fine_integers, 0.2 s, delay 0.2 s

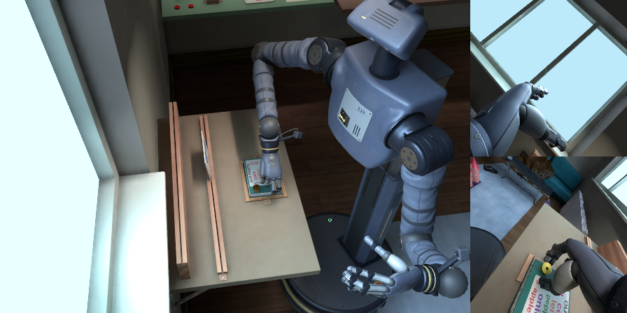R 305 -135 46, 0 -1 -100, 36 93 -1, 32, tips 15 23 124, 24 70 125, 6 70 125, -10 40 66, -21 39 60. L 392 380 444, 48 -87 13, -83 -50 -26, 96, tips 15 12 123, 21 -106 124, 4 -106 125, -13 -107 122, -28 -104 102. Camera 826 687 1313, -27 -60 -75, -90 43 -2
30475,-13504,4620,5775,30869,-100,3229,1466,2286,12433,2375,7002,12501,627,7028,12500,-966,4006,6605,-2096,3896,5987,39198,38011,44351,13873,-10856,18436,9600,1501,1196,12309,2112,-10564,12424,394,-10617,12530,-1256,-10692,12153,-2815,-10437,10222

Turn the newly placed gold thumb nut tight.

30535,-13458,4732,-5172,30970,58,3210,1452,2295,12433,2370,6959,12498,625,7034,12497,-973,4022,6587,-2096,3904,5939,39192,38027,44352,13870,-10859,18437,9600,1501,1195,12309,2112,-10564,12424,394,-10617,12530,-1257,-10692,12153,-2816,-10437,10222
